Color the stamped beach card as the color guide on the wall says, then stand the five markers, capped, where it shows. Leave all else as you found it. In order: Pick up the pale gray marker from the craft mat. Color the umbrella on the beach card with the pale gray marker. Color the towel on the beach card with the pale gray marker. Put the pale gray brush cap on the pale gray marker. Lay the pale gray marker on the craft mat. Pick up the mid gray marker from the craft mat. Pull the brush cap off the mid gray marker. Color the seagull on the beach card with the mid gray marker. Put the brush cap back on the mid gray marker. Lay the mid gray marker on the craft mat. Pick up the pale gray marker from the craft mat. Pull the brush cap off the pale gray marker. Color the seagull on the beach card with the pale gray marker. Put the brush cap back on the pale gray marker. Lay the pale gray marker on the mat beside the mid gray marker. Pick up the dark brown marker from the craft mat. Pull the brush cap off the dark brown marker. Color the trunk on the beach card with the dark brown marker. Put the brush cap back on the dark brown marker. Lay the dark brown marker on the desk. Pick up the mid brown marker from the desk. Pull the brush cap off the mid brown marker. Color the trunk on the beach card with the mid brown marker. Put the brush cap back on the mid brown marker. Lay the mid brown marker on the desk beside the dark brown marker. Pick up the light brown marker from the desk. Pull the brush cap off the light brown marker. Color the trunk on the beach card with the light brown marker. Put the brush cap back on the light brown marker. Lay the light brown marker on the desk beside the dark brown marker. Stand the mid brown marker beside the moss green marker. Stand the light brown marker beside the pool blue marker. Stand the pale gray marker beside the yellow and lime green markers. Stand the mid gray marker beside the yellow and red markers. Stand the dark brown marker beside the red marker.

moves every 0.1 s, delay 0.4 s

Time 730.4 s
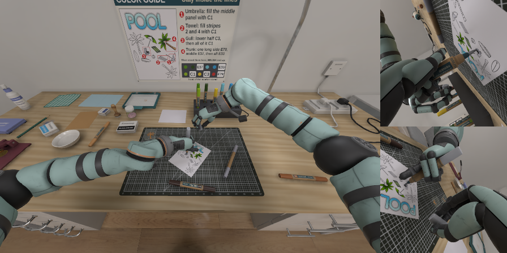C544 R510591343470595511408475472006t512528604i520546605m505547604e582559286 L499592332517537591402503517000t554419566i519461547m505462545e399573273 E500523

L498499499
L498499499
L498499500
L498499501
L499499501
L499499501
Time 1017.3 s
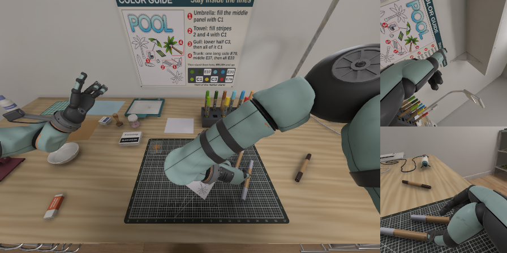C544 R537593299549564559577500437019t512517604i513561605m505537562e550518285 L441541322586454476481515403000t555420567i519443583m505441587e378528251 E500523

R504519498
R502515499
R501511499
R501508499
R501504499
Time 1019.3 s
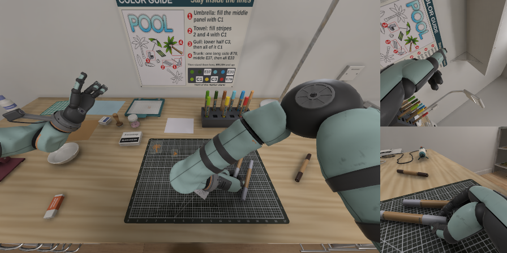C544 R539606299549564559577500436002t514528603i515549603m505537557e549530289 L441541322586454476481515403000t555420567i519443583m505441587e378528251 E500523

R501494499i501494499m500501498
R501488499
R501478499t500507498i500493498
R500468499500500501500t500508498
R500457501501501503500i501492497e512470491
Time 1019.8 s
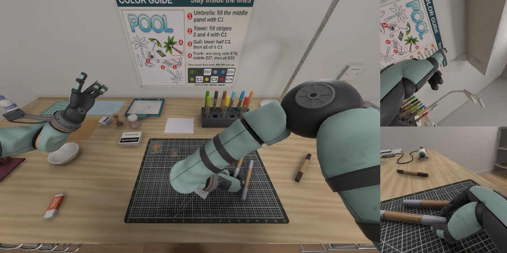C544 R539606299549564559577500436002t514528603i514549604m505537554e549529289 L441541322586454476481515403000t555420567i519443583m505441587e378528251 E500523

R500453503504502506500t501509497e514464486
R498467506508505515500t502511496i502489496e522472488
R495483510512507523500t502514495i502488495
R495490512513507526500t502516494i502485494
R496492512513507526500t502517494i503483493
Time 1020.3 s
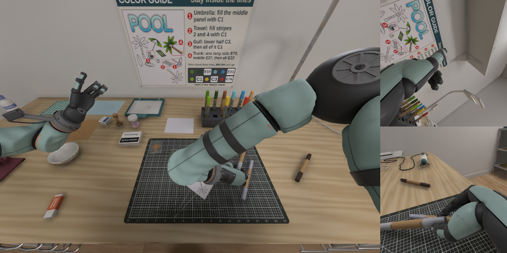C544 R539594299548565559577501436002t513528604i513549604m505538553e553517285 L441541322586454476481515403000t555420567i519443583m505441587e378528251 E500523

R496491512511508527500t502519493i503482492
R495490512509508528500t502516494i503485494
R496489513507508529500t502510497i498491496
R497489514505508529500t505511496i497489495e540523494
R497489514504509529500t506513495i498487494
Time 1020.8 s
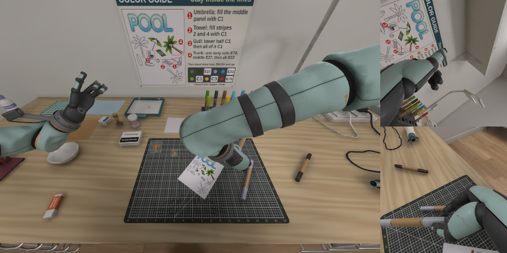C544 R536581304530568567562540432001t513529603i513548604m505538553e571510281 L441541322586454476481515403000t555420567i519443583m505441587e378528251 E500523

R497489515502509529500t506516493i501485493
R497488515500510528500t504519492i502483492
R498487515498511528500t502520492i502482492
R498486516497511528500
R498485516496513527500
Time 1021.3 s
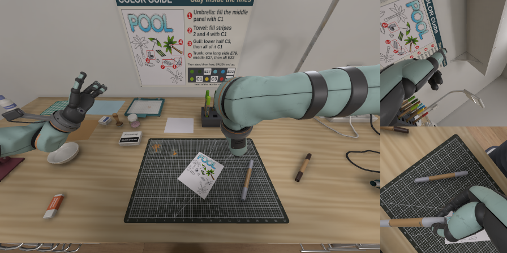C544 R531576313503567574514573433001t514529604i515548604m505538553e593519277 L441541322586454476481515403000t555420567i519443583m505441587e378528251 E500523

R499485516495514526500
R499485516494515526500
R499485516493517525500
R500484516492518523500
R500484515492519521500e504503497
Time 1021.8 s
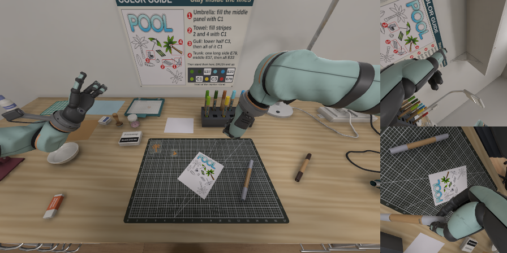C544 R529570322485566573465566433001t515529604i515548604m505538553e606528271 L441541322586454476481515403000t555420567i519443583m505441587e377528251 E500523

R500484515492520520500
R500483515492522519500
R501483515492523517500
R501484514492524514500
R501484513492523513500
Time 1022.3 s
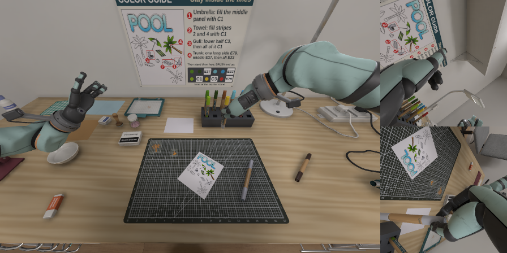C544 R528561332477568570418526449001t515529604i515548604m505538553e610532268 L441541322586454476481515403000t555420567i519443583m505441587e377528251 E500523

R501486511494520511500
R501489508496516508500t501513496i500487495
R500491505497511505500t501507498i499493497e497490501
R500494502498506503500
Ri501494498
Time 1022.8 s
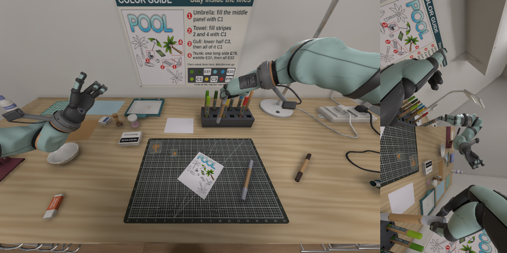C544 R529554340486572567401495484001t515529604i515548604m505538553e611529267 L441541322586454476481515403000t555420567i519443583m505441587e377528251 E500523

R501498499500501500500
hold
Rt500509497i501492497
hold
hold
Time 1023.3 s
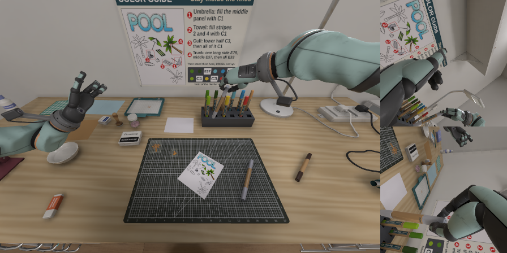C544 R529549344492576565402483507002t515528604i513549604m505538553e610525266 L441541322586454476481515403000t555420567i519443583m505441587e377528251 E500523

hold
R500499503499500500500t500507498i501493498
R500499509498500499500t500506498i501494498
R499500518496500496500t500505499i501495499
R500500527495500495500
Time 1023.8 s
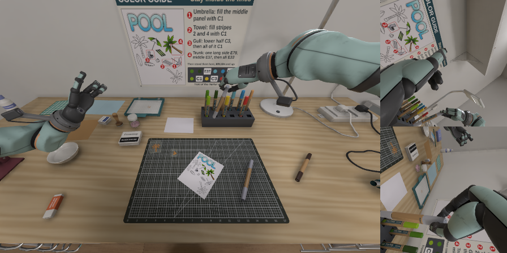C544 R529549344492576565402484508002t515529604i513549604m505538553e610525266 L441541322586454476481515403000t555420567i519443583m505441587e377528251 E500523

R500500536493500493500i501494498
R499502539492501492500t500507498i501493498
R499509530495501494500t500508498i501492498
R500515517497500496500t500509497i501492497
R501514507t500510497i501491497
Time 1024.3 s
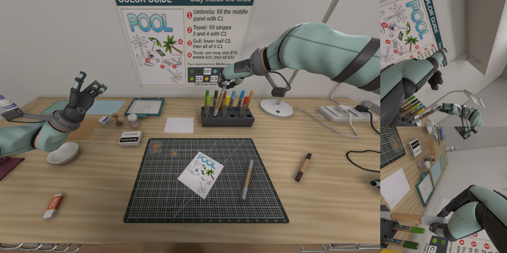C544 R529550350495579561401488508002t515528604i513549605m505538553e603526272 L441541322586454476481515403000t555420567i519443583m505441587e377528251 E500523

R501509501
R501504498t500507498i501494498
Rt500504499i501496499m500500501
Rm500500502
Rm500499503
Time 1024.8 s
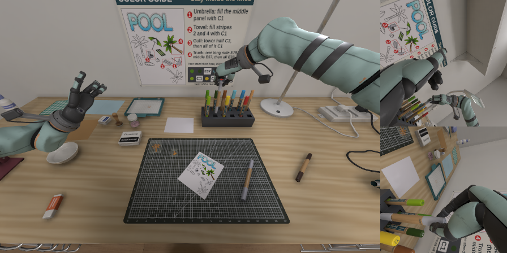C544 R529556366504585552400499509002t515528604i513549605m505538553e589529282 L441541322586454476481515403000t555420567i519443583m505441587e377528250 E500523

hold
hold
R501500498499500502500
R502501498499500504500
R502503498499500503500
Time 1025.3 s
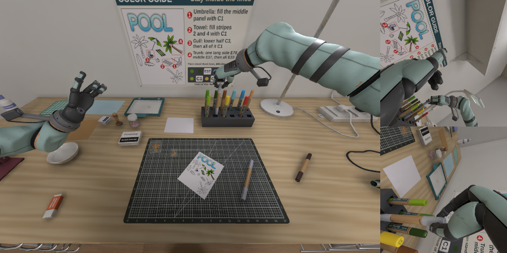C544 R529558366504585552400499509002t514528604i514549605m505537554e590530282 L441541322586454476481515403000t555420567i519443583m505441587e377528250 E500523

R502505498499500502500
R501506499e498503501
R501505499
hold
hold
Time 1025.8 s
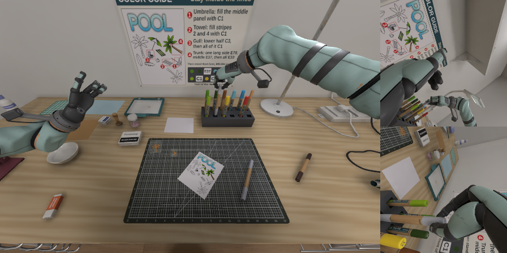C544 R529559366501586551401496509002t514528604i514549605m505537556e590531282 L441541322586454476481515403000t555420567i519443583m505441587e377528250 E500523

hold
hold
R500498498
hold
Rt499504499m500500501
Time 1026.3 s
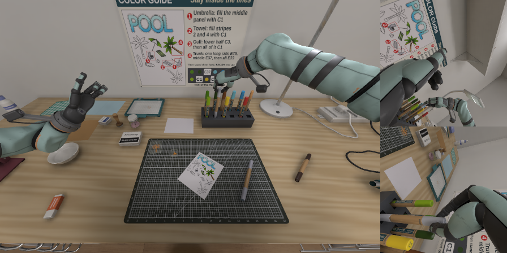C544 R530562366500586551401495509002t514528604i514549605m505537556e591532282 L441541322586454476481515403000t555420567i519443583m505441587e378528251 E500523

hold
hold
hold
hold
R501503499
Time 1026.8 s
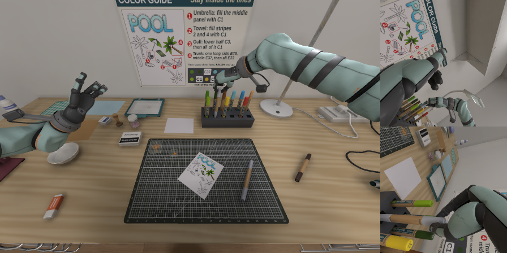C544 R530562366500586551401495509002t514528604i514549605m505537556e591532282 L441541322586454476481515403000t555420567i519443583m505441587e378528251 E500523

R501509499500500501500
R501515498500500502500
R501518498499500502500
R501515498
R501511498500500501500
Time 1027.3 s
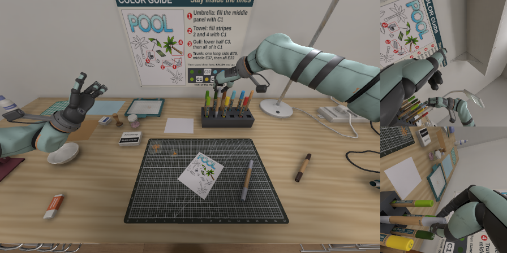C544 R530563366500586551401495509002t513528604i514549605m505536557e591533282 L441541322586454476481515403000t555420567i519443583m505441587e378528251 E500523

R500505499
hold
hold
R501498498
hold
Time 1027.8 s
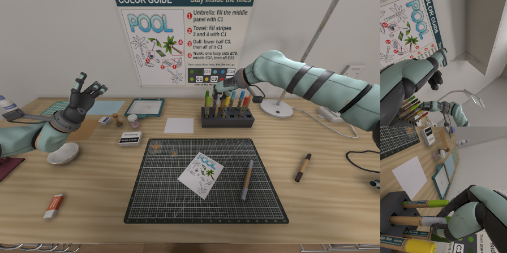C544 R530571366498587550401492509002t513528604i514549605m505536557e593538282 L441541322586454476481515403000t555420567i519443583m505441587e377528251 E500523

Rt501503499i500497499
Rt500501500i500499500
Rt500499500i500501500
Rt500499500i500501500
Rt500498500i500502500
Rt500497500i500503500
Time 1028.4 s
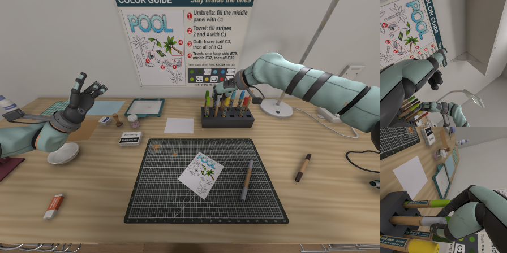C544 R530572366497587550401492509002t513528604i514549605m505536557e593538282 L441541322586454476481515403000t555420567i519443583m505441587e378528251 E500523

Rt500494500i500506500m500500501
Ri500507500m500500502
Ri499505500
Ri499503500m500500502
Rm500500502
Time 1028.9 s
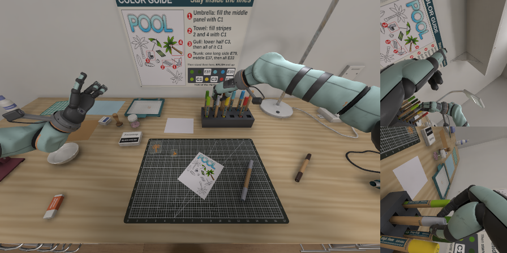C544 R530572366497587550401492509005t513526605i514551605m505537557e593538282 L441541322586454476481515403000t555420567i519443583m505441587e378528251 E500523

hold
Rm500500502
R500494498m500500502
R500488496t500497500i500502500
R501479492500499499500i500503500m500500502
R501474486500496497500
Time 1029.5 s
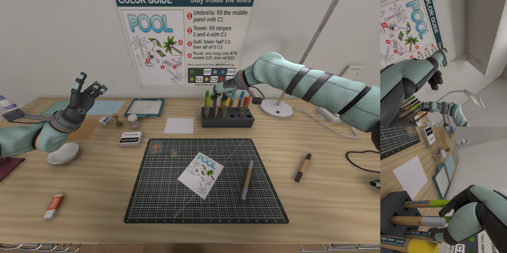C544 R530572366497587550401492509014t513520605i513558605m505536560e593538282 L441541322586454476481515403000t555420567i519443583m505441587e378528251 E500523

R500485471500488493500e507489494
R500501458500480488500e511494493
R500510453500476484500e510496493
R501513453500475482500
R501513454499475481500
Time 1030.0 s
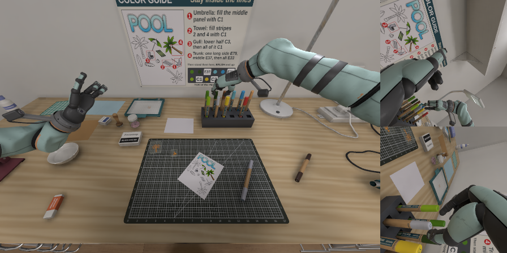C544 R530563361498587550400495504018t513518605i513561605m505536563e594534281 L441541322586454476481515403000t555420567i519443583m505441587e378528251 E500523

R501513456498476480500
R501512458497477479500
R502512460497478478500
R502512462497478478500e488488504
R503512464496478478500
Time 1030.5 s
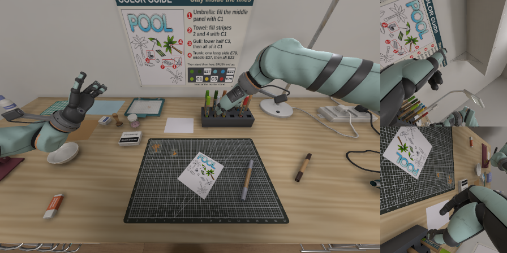C544 R530569339502586551409523465019t513518605i513562605m505536563e600530276 L441541322586454476481515403000t555420567i519443583m505441587e377528251 E500523

R503512466495479477500
R503512468495479477500
R504511469495479477500
R504511470494480477500
R504510471494481477500
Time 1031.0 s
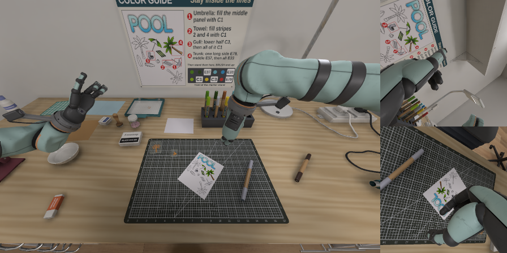C544 R531576318516585551447551432019t513518605i513562605m505536563e597524277 L441541322586454476481515403000t555420567i519443583m505441587e378528251 E500523

R505510473493481477500
R506510475492480477500
R506510476492480478500
R506510476492481479500
R507510477491481479500
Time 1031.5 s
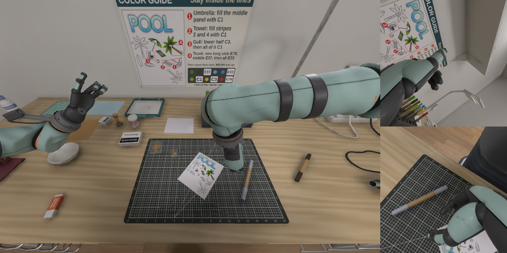C544 R534583302532579553502555416019t513518605i513562605m505536563e584519281 L441541322586454476481515403000t555420567i519443583m505441587e378528251 E500523

R507509480491482479500
R506508482491483480500
R505506485493486484500
R505504488494489488500e474501499
R504503491496492492500e480499498
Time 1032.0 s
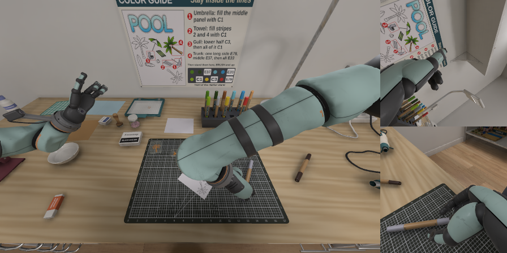C544 R538589288544570556557526422019t513518605i513562605m505536563e566517285 L441541322586454476481515403000t555420567i519443583m505441587e378528251 E500523

R502501494498495495500e486500498
R502500497e494501499
hold
hold
hold
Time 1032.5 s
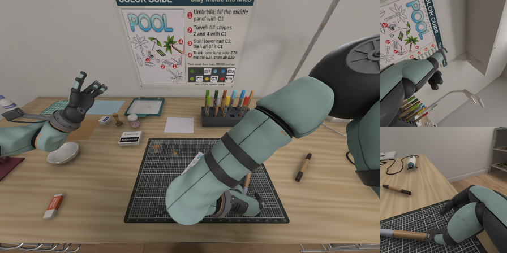C544 R540592281548564559577501436019t513518605i513562605m505536563e550516284 L441541322586454476481515403000t555420567i519443583m505441587e378528251 E500523

R501503499500500500500
R502508499
R504515500
R505521501500499500500
R504520500
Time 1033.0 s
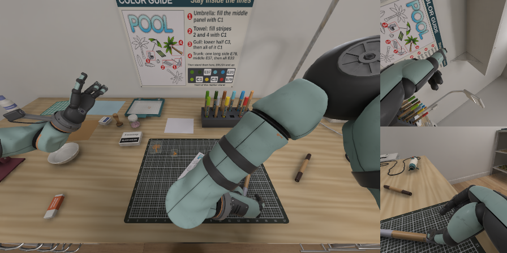C544 R540593281548564559577500437019t513518605i513562605m505536563e548516284 L441541322586454476481515403000t555420567i519443583m505441587e378528251 E500523

R502515499
R501511499
R501508499
R501504499
hold
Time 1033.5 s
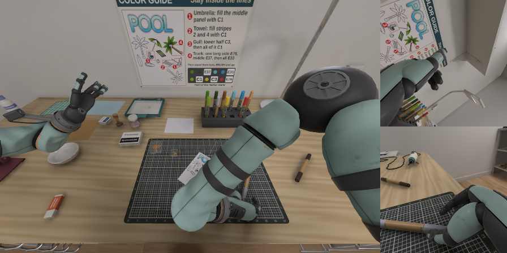C544 R542603282548564560578500437019t513518605i513562605m505536563e547525287 L441541322586454476481515403000t555420567i519443583m505441587e378528251 E500523

Rt498500500
Ri499500500
hold
Rt497499500i498500500
R501499499t498503500i499498500
Rt498505500i499496500
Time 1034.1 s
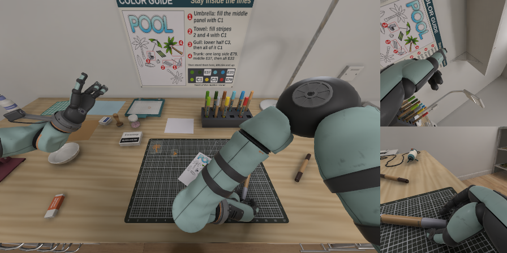C544 R542606282548564560578500437019t514517605i513561605m505536563e547528288 L441541323586454476481515403000t555420567i519443583m505441587e378528252 E500523

Ri500495500
Rt499506500
Rt499506500i500494500
Ri499494500
Rt498506499i499494499
Rt499506499i500492499
R501500500i500491499
Rt499504500
